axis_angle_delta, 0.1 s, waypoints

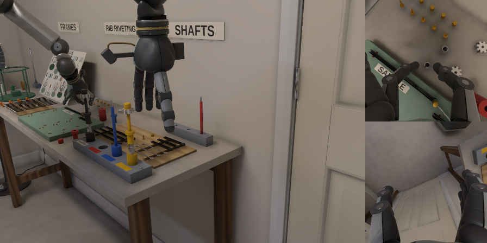R 483 -372 275, 0 0 -100, 0 100 0, 126, tips 0 -75 145, 23 74 147, 0 74 147, -23 74 147. L 389 625 62, 28 48 -83, 82 -57 -5, 26, tips 0 23 145, 23 -102 129, 0 -21 147, -23 -102 129. Base. Camera 325 -989 465, 30 90 -32, 94 -33 -4

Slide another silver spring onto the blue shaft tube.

right position: 0.1 0.0 0.0; rotation: 0.80 -0.51 0.32 0.1
left position: 0.3 0.1 -1.0; rotation: -0.61 0.79 -0.06 0.1; gripper: 2.5; thumb: 0.0 0.0 0.0; index: 0.0 0.0 0.0; middle: 0.0 0.0 0.0; ring: 0.0 0.0 0.0
base: 0.0 0.0 0.0
